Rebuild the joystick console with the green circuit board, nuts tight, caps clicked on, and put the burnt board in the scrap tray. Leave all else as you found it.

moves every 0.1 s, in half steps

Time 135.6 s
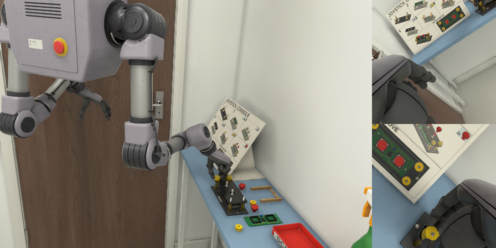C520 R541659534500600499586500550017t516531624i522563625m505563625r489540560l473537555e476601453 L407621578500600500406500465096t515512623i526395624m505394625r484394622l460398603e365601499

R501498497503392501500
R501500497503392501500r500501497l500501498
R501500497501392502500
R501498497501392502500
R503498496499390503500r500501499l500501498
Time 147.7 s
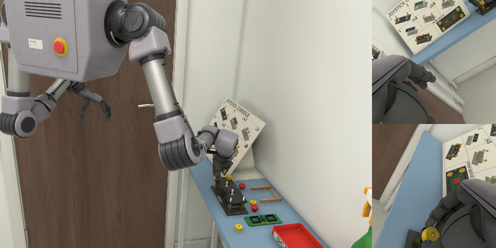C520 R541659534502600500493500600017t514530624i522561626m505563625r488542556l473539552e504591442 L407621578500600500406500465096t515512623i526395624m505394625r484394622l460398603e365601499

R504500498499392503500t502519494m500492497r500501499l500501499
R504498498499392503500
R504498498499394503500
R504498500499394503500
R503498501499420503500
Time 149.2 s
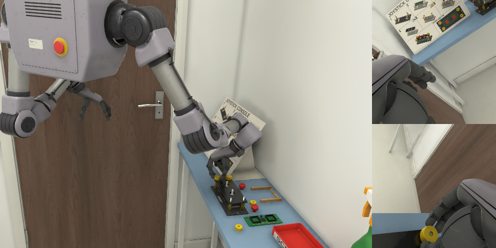C520 R541659534501600500412501548021t515528624i522564627m505564625r488543555l472540551e516590464 L407621578500600500406500465096t515512623i526395624m505394625r484394622l460398603e365601499

R498500496500602500500t500495500i500504499m500505500r500500501
R499500498502608499500t500495500i501508499m500505500r500498505l500499504
R498500501502608499500t500497500i501507498m500504500r500497506l501498505
R496500502503608501500i500503499m500501500r500498507l501498506
R495500503504608498500i500499500r500500505l500499504
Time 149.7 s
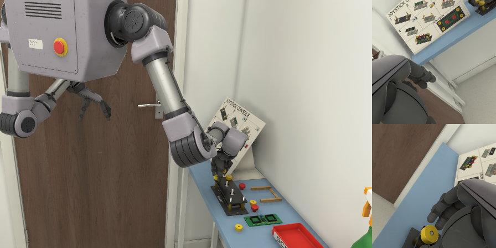C520 R541659533499600498492501600032t515524624i523572625m505570626r489540562l473538556e506591443 L407621578500600500406500465096t515512623i526395624m505394625r484394622l460398603e365601499

R496500502501608497500r500500504l500500503
R497500504501606497500l500500502
R500500504501608497500i500499500
R499500503499610498500r500500501
R499500503498608496500
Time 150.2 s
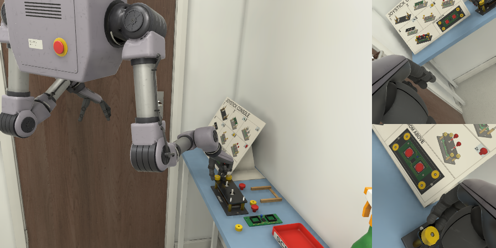C520 R541659534498600500580501560031t515524624i523570625m505569625r489540566l473537559e480600450 L407621578500600500406500465096t515512623i526395624m505394625r484394622l460398603e365601499

R500500504498610496500
R500500504498608496500
R503500501497608499500
R503500501497608499500
R503498501497610499500
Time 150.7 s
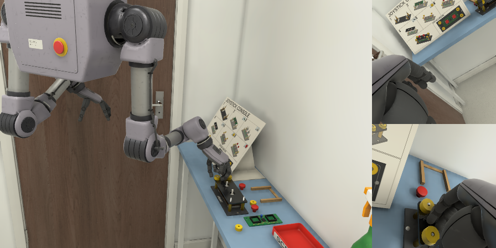C520 R541659534499600501593501463031t515524624i523570625m505569625r489540566l473537559e473603475 L407621578500600500406500465096t515512623i526395624m505394625r484394622l460398603e366601499

R501498502497602499500
R500498500496564500500
R499498498496522500500
hold
hold
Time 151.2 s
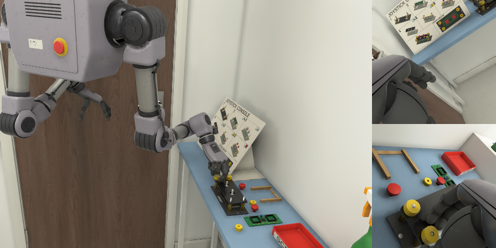C520 R541659534500600500565500424031t515524624i523570625m505569625r489540566l473537559e478601487 L407621577500600500406500465096t515512623i526395624m505394625r484394622l460398603e365601499

R501500502t500501500i500498500m500498500
R503502501500498500500t500505500i500495500m500495500
Rm500495500
R499500498500498500500t500504500i500495500m500494500
Rt500504500i500495500m500500499
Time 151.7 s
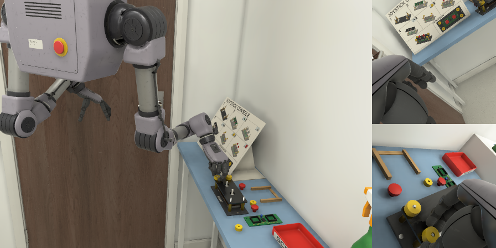C520 R542659534500600500566500425021t515528624i522565625m505565626r489540566l473537559e478601487 L407621578500600500406500465096t515512623i526395624m505394625r484394622l460398603e365601499

R498502501500496500500t500504500i500495500m500501499
R498502501500490500500t501500500i500499500m500498499
R498500501501454502500t501506498i500496498m500493498r500500499l500500499
R498502501501412502500t501513496i499492497m500490497r500500497l500500497
R497502499500396500500t501519494i499490497m500489496
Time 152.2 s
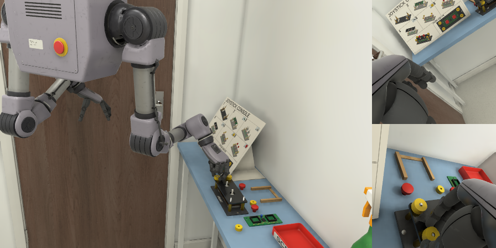C520 R541659534499600500588501452017t516531624i522562625m505564625r489540565l473538558e474602479 L407621578500600500406500465096t515512623i526395624m505394625r484394622l460398603e365601499

R497500499500392500500r500500497
R496500497502390499500r500500497l500500498
R498500496502392499500m500490496l500500498
R498500496502392499500r500500497l500500498
R500500496503390501500r500501497l500501498
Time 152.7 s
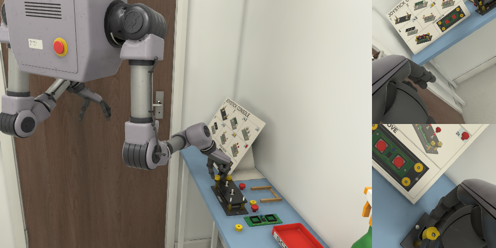C520 R541659534500600499587500550016t516531624i522561625m505563625r489540561l473538555e476601454 L407621578500600500406500465096t515512623i526395624m505394625r484394622l460398603e365601499

R502500495501390502500
R503500496501390502500r500501497l500501498
R503500496501392502500
R503498496501392502500
R505500497501390502500t500518494r500501499l500501499
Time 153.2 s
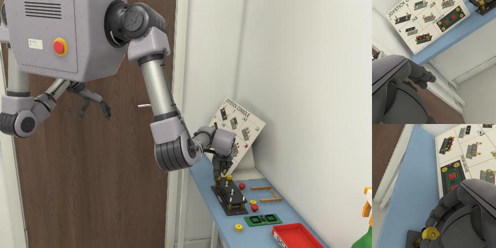C520 R540659534501600499503501600016t516531624i522562625m505563625r488541556l473539552e501592442 L407621578500600500406500465096t515512623i526395624m505394625r484394622l460398603e365601499

R505500497501390502500
R506498499501390502500
R506498499499392503500
R505498502499396503500
R505498502499404503500
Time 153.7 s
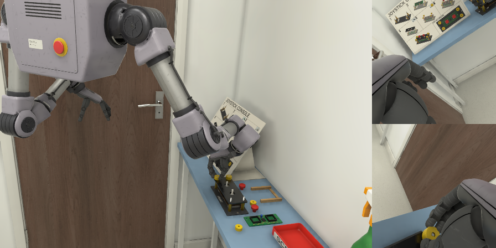C520 R541659533501600500417501556016t516531624i522562625m505563625r488542556l472540551e516590460 L407621577500600500406500465096t515512623i526395624m505394625r484394622l460398603e366601499

R504498503499440503500
Rt499517494r500501500l500501499
R502498504500496500500
hold
hold
R502498504500502500500t499513496i500493498m500492498
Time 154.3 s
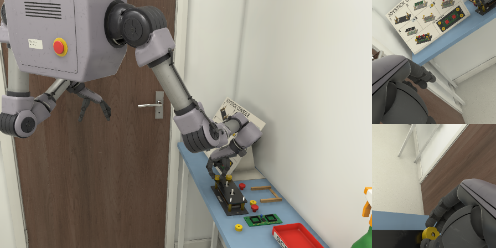C520 R541659533500600500405500532016t516531624i522562625m505563625r488543556l472541551e516591469 L407621577500600500406500465096t515512623i526395624m505394625r484394622l460398603e365601499

Rt500504499i500498499m500497499
R502498504500502500500t500499500i500501500m500500499
R502500504500510500500m500501500
R501500502499550498500i500501500m500501500
R501500502499592498500t499500500m500501500
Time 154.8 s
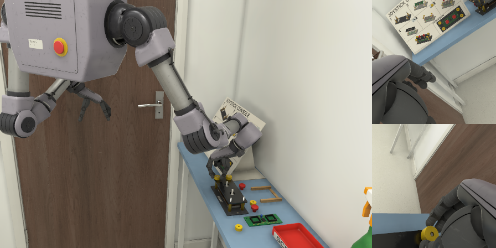C520 R541659533501600500412501547020t517529624i522564626m505565625r488543556l472541551e516590464 L407621578500600500406500465096t515512623i526395624m505394625r484394622l460398603e365601499

R499500498500612500500t499498500i500502500m500503500
R498500501502614499500t500495500i501505500m500504500r500499503l500499503
R499500503502616499500i501506499m500504500r500499505l501498505
R496498502502616499500t500497500i500504499m500502500r500499505l501497505
R496498502504616498500i500501500r500499505l500498505
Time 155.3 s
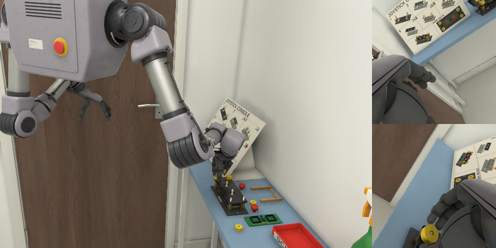C520 R541659533500600498499502600030t516525624i523570625m505570625r488542560l473538555e504591442 L407621577500600500406500465096t515512623i526395624m505394625r484394622l460398603e365601499

R497500504503614496500t499500500r500499505l500499504
R497500504501614497500r500498504
R498500505501616497500i500499500
R500500504498616496500
R502500504498616496500
